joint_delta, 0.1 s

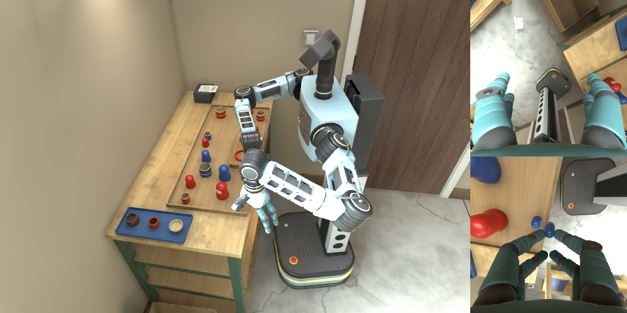R joints 82 -2 -89 93 -98 92 97, 347 107 122, 0 0 -100, -100 4 0, 11, tips 19 -12 131, 19 15 131, -19 9 129, -19 -9 129. L joints 119 89 -90 109 -79 116 -25, 363 432 310, 0 0 -100, 67 -74 0, 112, tips 19 66 131, 19 -66 131, -19 -66 131, -19 66 131. Torso joints 707. Base. Camera 406 1047 1139, 0 -73 -68, -100 6 -7

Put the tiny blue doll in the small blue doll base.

R500493499489500500496489t500505498i500493498m500500500r500500500 L498501498493497497492500 B503512492
